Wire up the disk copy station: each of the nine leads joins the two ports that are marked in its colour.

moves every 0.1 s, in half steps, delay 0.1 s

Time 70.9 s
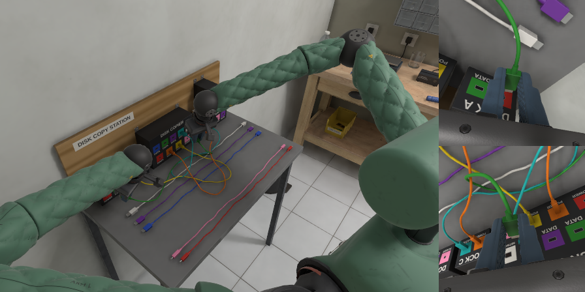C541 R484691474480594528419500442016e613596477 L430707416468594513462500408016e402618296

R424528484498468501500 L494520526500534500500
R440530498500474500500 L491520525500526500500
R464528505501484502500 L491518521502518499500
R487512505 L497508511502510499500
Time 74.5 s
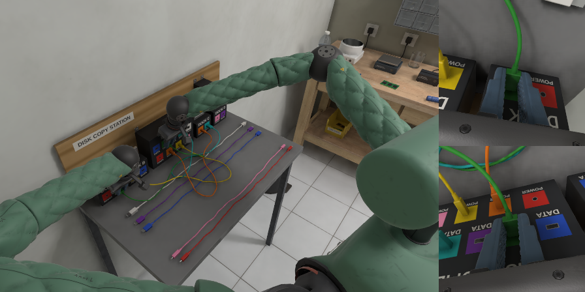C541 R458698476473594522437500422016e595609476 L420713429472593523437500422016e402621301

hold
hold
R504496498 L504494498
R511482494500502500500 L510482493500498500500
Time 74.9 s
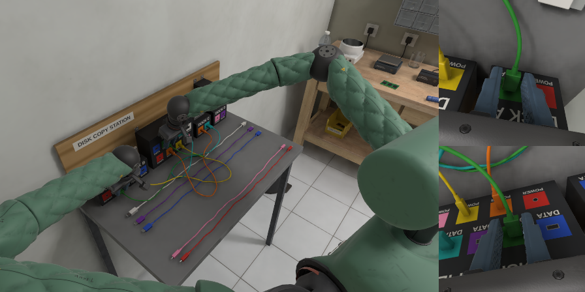C541 R459698476473594522437500422024e595608476 L421713428472593523437500423024e402621301

R521468493500504500500e501486497 L516468487500494500500
R538464500500516500500 L524464481500484500500
R554470512500528500503 L526470477500472500503
R563480521500532500500 L524478478498466501500
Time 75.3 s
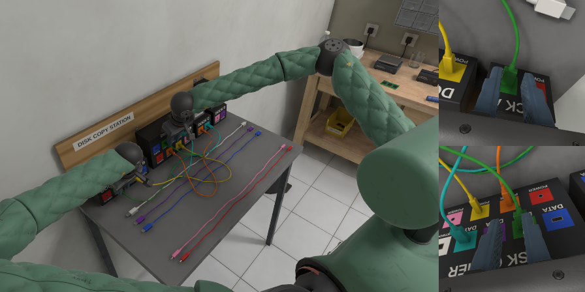C541 R465693476475594524430500428024e598603475 L424708425470593520444500417024e402619299

R563488530500534500500 L521486480498466501500
R566496535499536498500 L521490480499464498500
R569498540499538498500 L518492479499462498500
R572500546500536500500e533498507 L518494479500464500500e503494528
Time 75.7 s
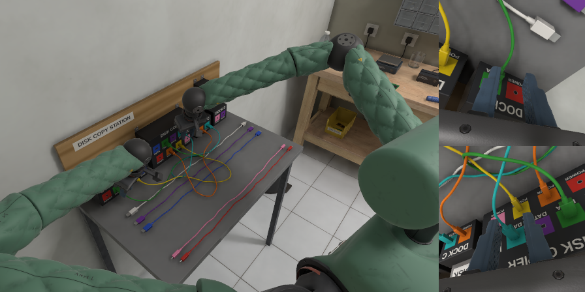C541 R478691483483594530414500449027e607599477 L428705421467594511468500405027e402618301

R577504552500536500500e533500507 L519494481500464500500
R578506553500536500500e534506509 L519494481500464500500
R579508555500536500500 L518496479500464500500
R576508553500536500500 L517498482500464500500
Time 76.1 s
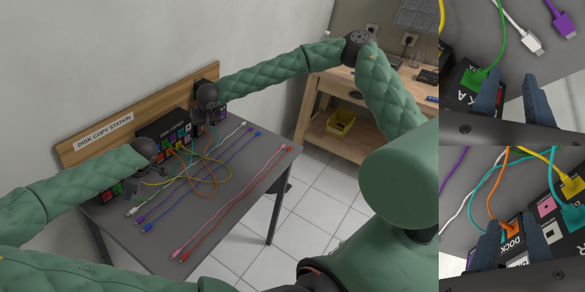C541 R495693494491594533403500474027e618597478 L432705416465594502495500400027e403616304

R576510553500536500500 L517498482500464500500
R578510553500538500500e531512506 L516496480500464500500
R578508553500538500500e528510506 L518496479500462500500e503500523
R577506552502536499500 L517496482500464500500
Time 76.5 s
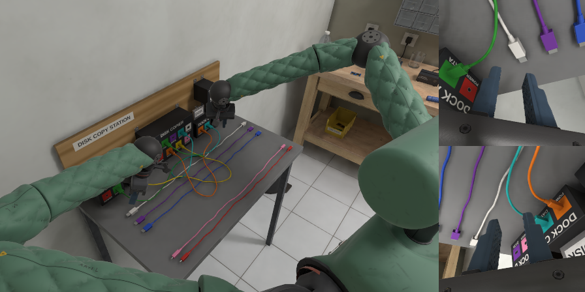C541 R511696506500594534400500502027e628598480 L435705412466594492523500403027e403617306

R578508553500536500500 L518498483500464500500
R576514553500534500500 L517502482499464498500
R576518553499536498500e522520507 L517502482499462498500
R571522548500536500500e513520507 L516506483500464500500
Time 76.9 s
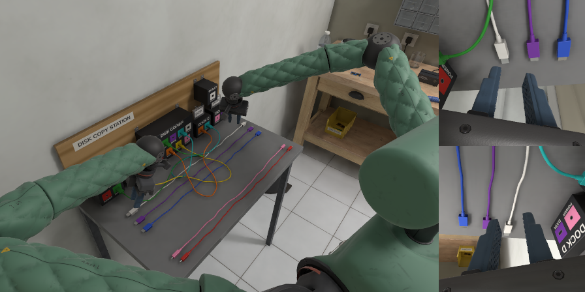C541 R527699518510594533404500529027e638600481 L439705409470594483549500413027e403617308

R568528547500536500500 L516512483500464500500
R564538543500534500500e512546514 L517516484500466500500
R557544540500532500500e512568518 L513518486500468500500
R546538532500526500500e513564516 L510516490500474500500
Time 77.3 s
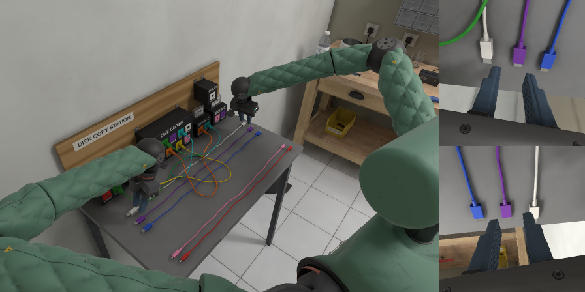C541 R541706528518594529415500553027e644604482 L442709405476594476570500429027e403619309

R529526521502518499500 L508512494500482500500
R516510509502510499500 L504506495500490500500
hold
hold
